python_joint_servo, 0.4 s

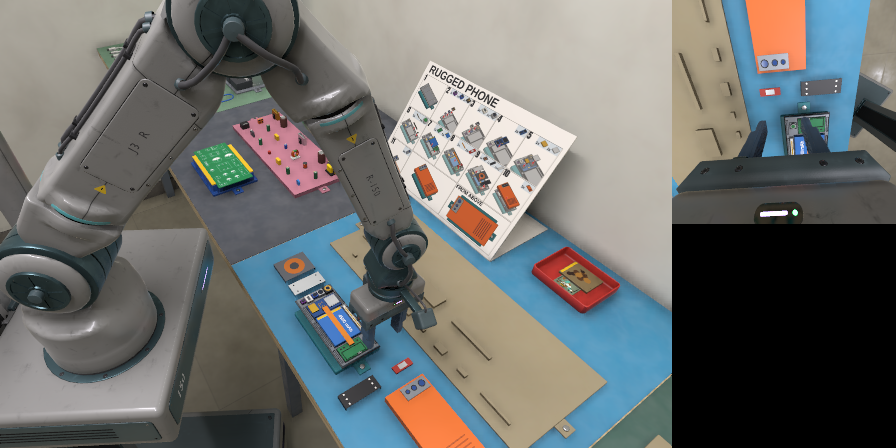R joints 1 36 7 122 -11 23 75, 476 36 877, -1 0 -100, -87 -49 0, 49. Torso joints 575. Base. Camera 378 -395 1523, 3 74 -68, 100 -5 0
arm.servo_j([0.019, 0.630, 0.127, 2.135, -0.193, 0.393, 1.315])
arm.gripper.move(0.049)
torso.move(0.575)
base.move(0.000, 0.000, 0.000)

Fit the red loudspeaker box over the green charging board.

arm.servo_j([0.057, 0.774, 0.109, 2.002, -0.208, 0.379, 1.269])
